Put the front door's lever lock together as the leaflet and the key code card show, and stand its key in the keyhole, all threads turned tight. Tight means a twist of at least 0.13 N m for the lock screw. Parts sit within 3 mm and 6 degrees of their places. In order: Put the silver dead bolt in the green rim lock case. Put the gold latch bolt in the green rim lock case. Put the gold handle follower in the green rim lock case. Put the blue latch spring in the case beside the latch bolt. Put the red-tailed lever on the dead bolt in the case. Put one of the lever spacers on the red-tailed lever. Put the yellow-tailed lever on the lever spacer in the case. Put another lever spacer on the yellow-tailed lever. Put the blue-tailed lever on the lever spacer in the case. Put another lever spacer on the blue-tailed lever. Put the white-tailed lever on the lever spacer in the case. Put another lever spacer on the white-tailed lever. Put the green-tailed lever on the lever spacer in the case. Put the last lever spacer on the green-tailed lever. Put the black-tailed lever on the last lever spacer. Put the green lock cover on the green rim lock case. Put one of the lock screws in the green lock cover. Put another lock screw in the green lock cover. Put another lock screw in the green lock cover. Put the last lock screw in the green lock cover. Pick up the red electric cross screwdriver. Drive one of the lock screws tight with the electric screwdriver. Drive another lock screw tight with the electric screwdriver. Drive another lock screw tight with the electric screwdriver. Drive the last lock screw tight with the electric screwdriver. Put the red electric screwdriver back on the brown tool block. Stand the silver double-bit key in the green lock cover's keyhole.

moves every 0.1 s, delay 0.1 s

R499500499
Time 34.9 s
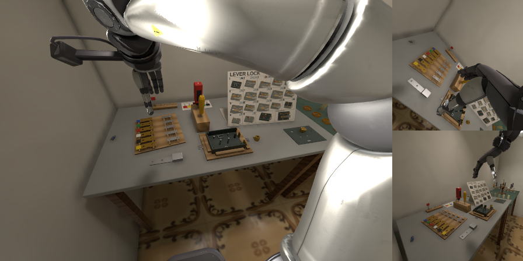C543 R472542321500600500483500598080t513490603i518589604m503590605r489590602e546518275

hold
R499500500500501501500
R498499500499503503500
R497500500498506506500
R496500500497509508500
R495500500496511510500
R495500501495514513500e502503505
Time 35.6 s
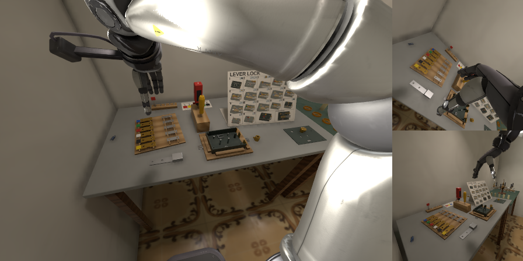C543 R471543321494600498489501599080t513490603i518589604m503590605r489590602e546518275

R494500501494517515500e503504506
R494500502493520517500e503505507
R493500502492522519500e502504506
R493500503490525521500e503504506
R493499503489527522500e503504506
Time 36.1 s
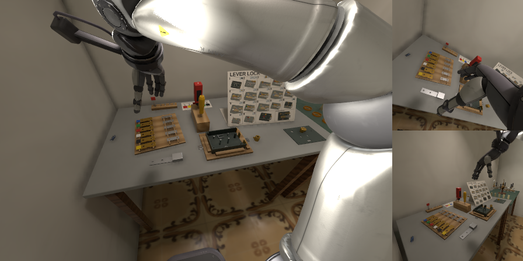C543 R468543322470595494514511598080t513490603i518589604m503590605r489590602e547519277

R493499505488530523500e503505507
R494499506487532524500e503506507
R495499507485535525500e504506507
R496499507483537526500e504506507
R497499507482538527500e505507508
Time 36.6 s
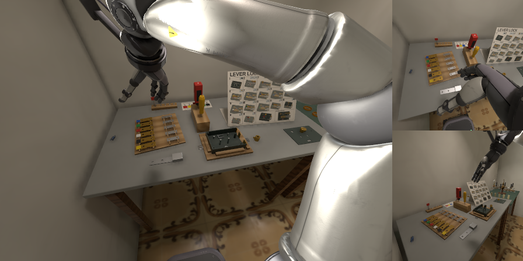C543 R464542324437578499547539579080t513490603i518589604m503590605r489590602e548521280

R499499508481540527500e505507508
R500501508479541526500e505508508
R502502508478543526500e504507508
R503503508476544525500e505508508
R505504507475545525500e505508508
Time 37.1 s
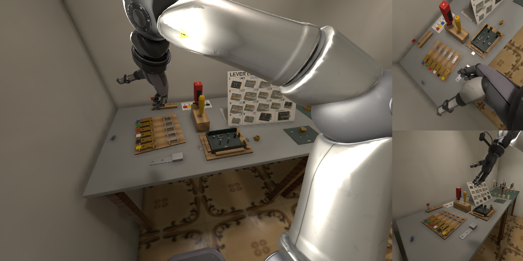C543 R463541329418551526557578528080t513490603i518589604m503590605r489590602e550524283

R506505507474545524500e504508508
R507506505473545523500e505508507
R507507504472545521500e504508507
R507508502471544520500e504509508
R507508500471544519500e504509507
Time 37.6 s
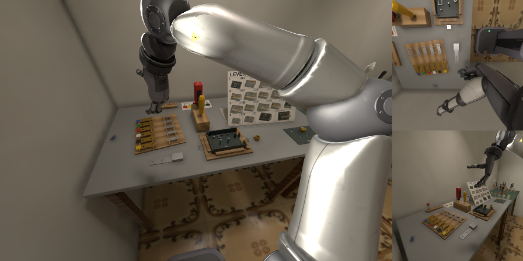C543 R466543333429540559527592470080t513490603i518589604m503590605r489590602e553528286

R507509498470543518500e505509507
R507509497470542517500e505508506
R506509496470541515500e505508506
R504508495471539514500e504508506
R503506494471537513500e504508506
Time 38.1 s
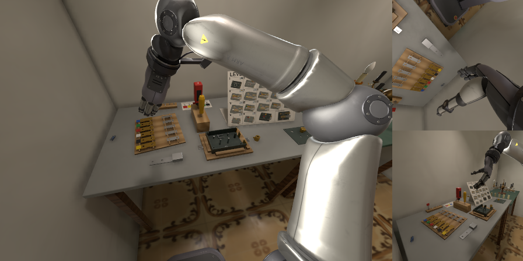C543 R471548333465558574464564433080t513490603i518589604m503590605r489590602e555532289

R503506493472535511500e504507505
R502505493473533510500e504507504
R501504493474531509500e504507504
R500503493476528508500e503506504
R500502493478525507500e503506504
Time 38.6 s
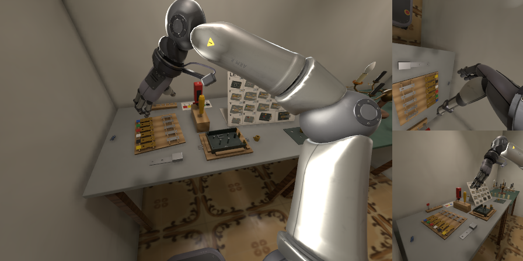C543 R473551330489582556422527444080t513490603i518589604m503590605r489590602e556535291

R499502494480523506500e503505503
R499501494482520505500e503505503
R499500495484517504500e502504502
R499500495486514504500e502503502
R498500497489512503500e501503501
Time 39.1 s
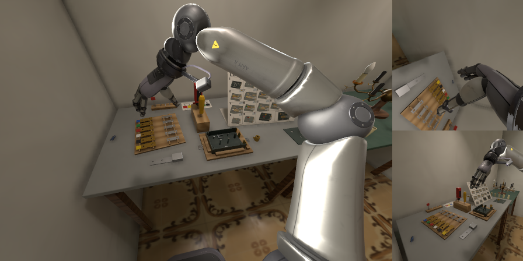C543 R473553327496595532405506469080t513490603i518589604m503590605r489590602e558537293

R498499497492509502500
R499499498495506501500
R499499498
R499500499499501500500
hold
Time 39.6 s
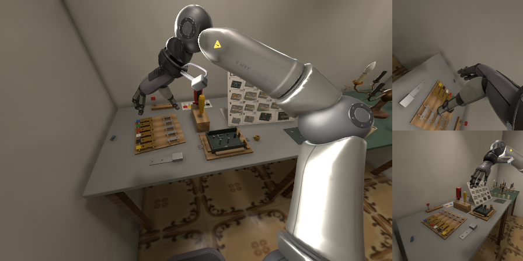C543 R473552325496598521402500481080t513490603i518589604m503590605r489590602e558537293

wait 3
R499499498
hold
hold
R499499499
hold
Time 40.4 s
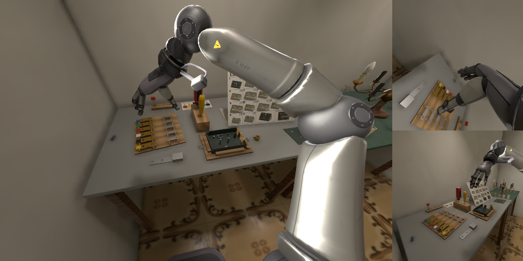C543 R473552325496598520402500481080t513490603i518589604m503590605r489590602e558537293

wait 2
Rr500498500
Ri501500500m501500500r500479500
Ri502500500r501453487
Rm502500500r502449465
Rr502466454
Rr501489468
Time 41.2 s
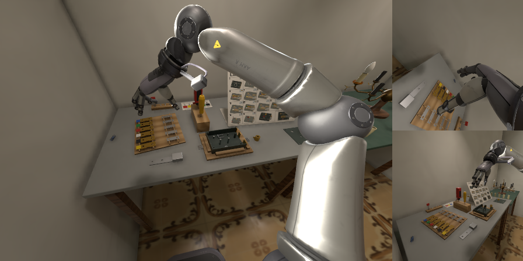C543 R473552325496598520402500481080t513490603i519589604m504590605r490546590e558537293

Rr501498485
Rr500500495
R499503500t500505501i500492501m500495500
R500517504t500512501i500485501m500488500
R501535509m500488500
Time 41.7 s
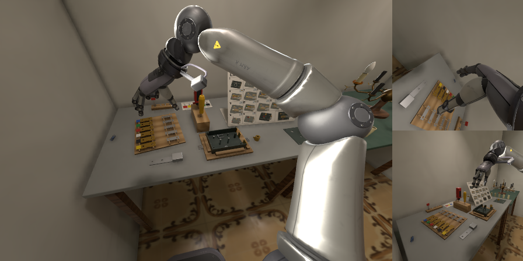C543 R473553325496598520402500481080t513492604i520584605m505587605r491534556e558537293

R503554514t500512500i500496500m500488500
R504566516t500505500i500497500m500495500
R505573517t500502500i501500500m500499500
R505575517t500508500i500494500m500497500r500500499
R505575517t500502500i500498500m500498500r500499500
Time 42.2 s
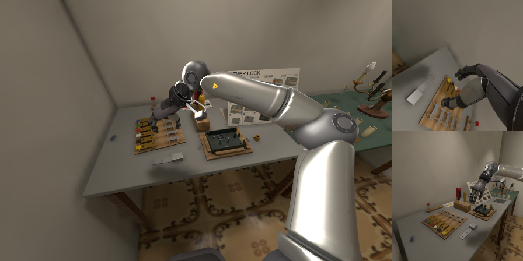C543 R475575331496598520402500481058t513504604i520574605m505575605r491534555e563546296

R504573516t500508500i500497500m500496500r500500499e506533511
R503566513t500498500i500501500m500499500r500500501
R502555509
R501534504m500501500
hold
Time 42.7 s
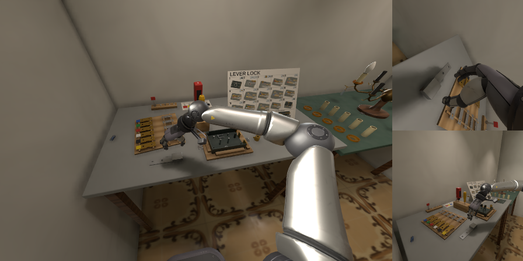C543 R477606338496598520402500481051t513508605i520572605m505572605r491534556e565559301

R499503499
R499500499
hold
R500500499
R501503496
R503509494
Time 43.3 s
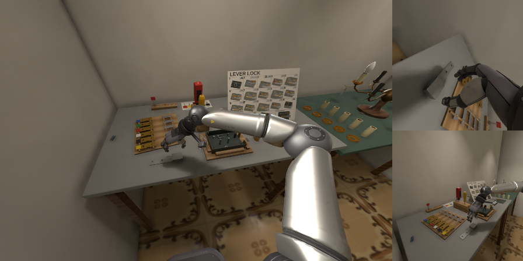C543 R477610338496598520402500481054t513506604i520573605m505573605r491534556e566561301

R502516495
R501523497
R500526499
R499526499
R499521499
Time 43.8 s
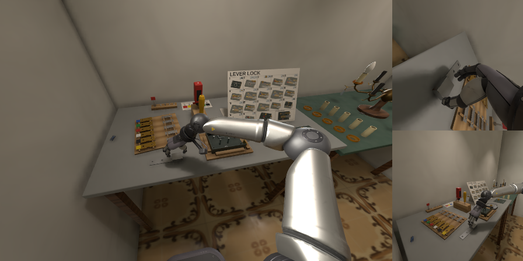C543 R478617337496598520402500481054t513506604i520573605m505573605r491534556e567563301

R499516499500499500500
hold
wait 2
Rt500501500m500499500
Rt500505500i500495500m500495500
hold
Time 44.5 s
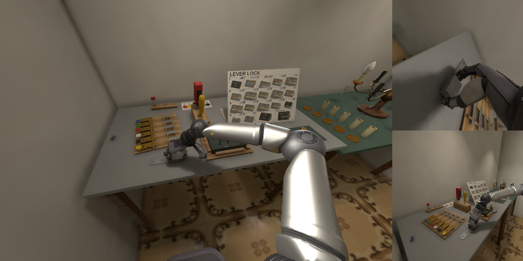C543 R478624337496598520402500481054t513506604i520573605m505573605r491534556e566566302

Rt500505500m500495500
Rt500504500i500495500m500495500
Rt500499500i500495500m500499500
Rt500501500i500499500
Rt501516498i499494499m500492498r500500498
Rt502531493i499487498m500486496
Rt503539487i498482496m499481494r500500497
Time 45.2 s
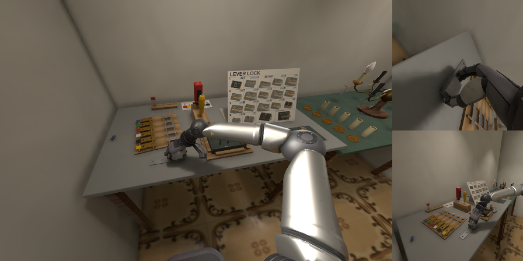C543 R478624337496598520402500481044t513511605i520567605m505567605r491534556e566566302

hold
Rt504538486i498479495m499479493r500500498
Rr500500498
Rr500500498
hold
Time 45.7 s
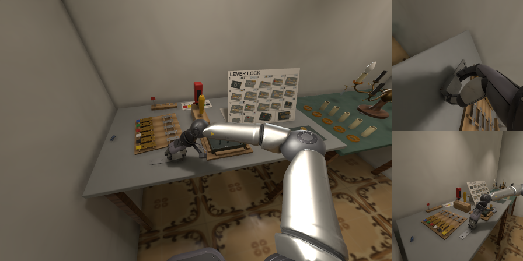C543 R478624337496598520402500481040t513513604i519567605m505566605r491534551e566566302

R499498499r500500498
R499495499
R499490499
R500483499t503537486r500501498
R509476502
R523470507
R541469514
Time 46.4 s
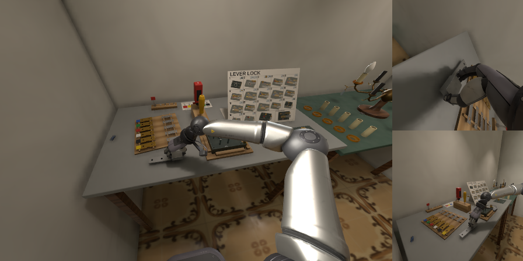C543 R479620337496598520402500480040t513513604i519567605m505566605r491535548e567564301

R557473520r500501499
R566478524
R569481527
R570484527
R571488526
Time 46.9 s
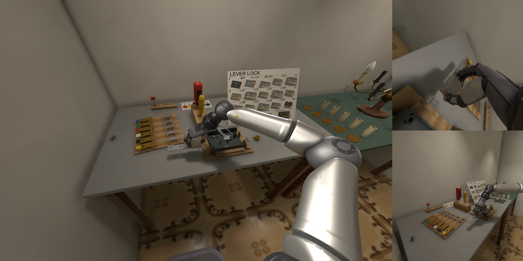C543 R499610345496598520402500481040t513513604i519566605m505566605r491536547e579565293

R572491523
R573494519t502537487
R574497515
R575500513
R567504511
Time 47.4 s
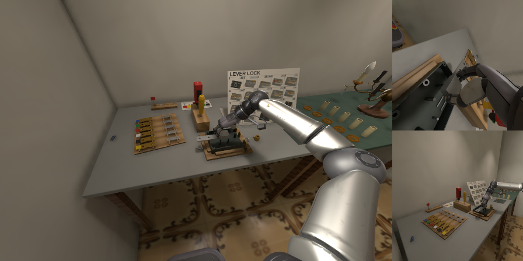C543 R531606356496598520402500480041t513513604i519566605m505566605r491536547e587567287

R554509508
R535509505
hold
R505501500
hold
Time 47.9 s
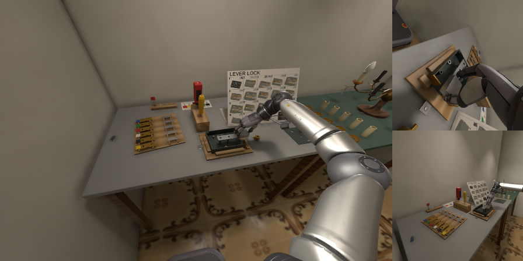C543 R556609360496598520402500480041t512513604i519566605m505566605r491536547e589569286

hold
hold
R498498500
R498499501499500500500
R498501501498499500500
R498503500
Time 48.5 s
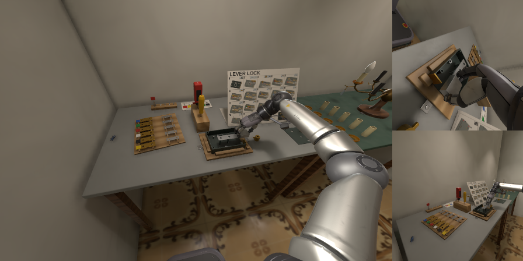C543 R556610361496598520402500480041t512513604i519566605m505566605r491536547e588569286

R499504499
R499505498
R499505498
R499505498
R499505499
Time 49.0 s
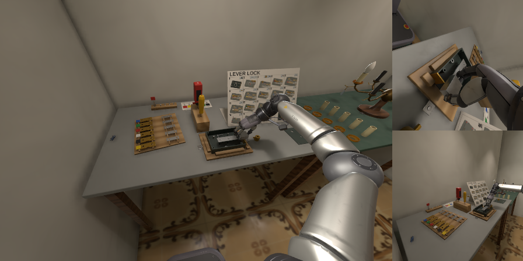C543 R556613360496598518402500480041t512513604i519566605m505566605r491536547e587570287

R500504499
R500504499
R499505499
R499505499
R499505499
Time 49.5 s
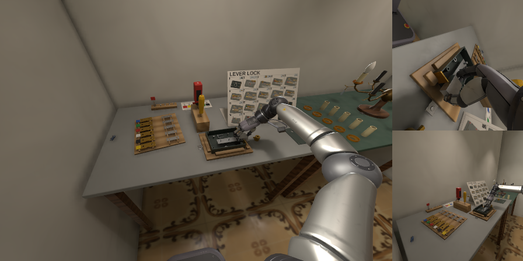C543 R556616361496598518402500480041t512513604i519566605m505566605r491536547e588571287

R499505499
R499505498
R499504498
R499504499
R499504499
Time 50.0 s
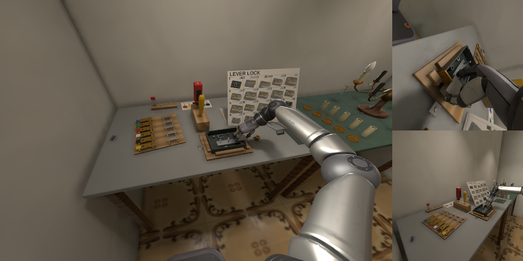C543 R556619360496598518402500480041t512513604i519566605m505566605r491536547e588572287

hold
Rt502537487i499480496m500480494
hold
hold
R500500499t501526494i499487498m500486497
